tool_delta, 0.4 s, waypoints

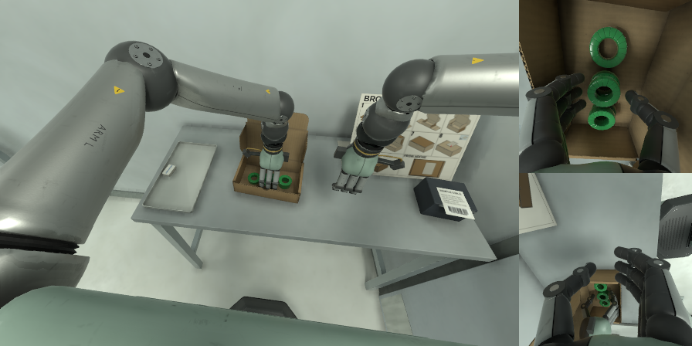R 245 462 346, 3 99 14, -24 14 -96, 27, tips 0 -23 145, 23 22 146, 0 21 146, -23 21 147. L 40 583 448, -1 100 1, 19 -1 98, 65, tips 0 40 145, 23 -39 146, 0 -43 147, -23 -38 146. Base. Camera 618, 0 78 62, 100 0 0

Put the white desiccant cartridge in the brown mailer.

R500500500500500500501t500500500i500500500m500500500r500500500 L502499468500500500501t500502500i500498500m500501500r500497500 B500500500
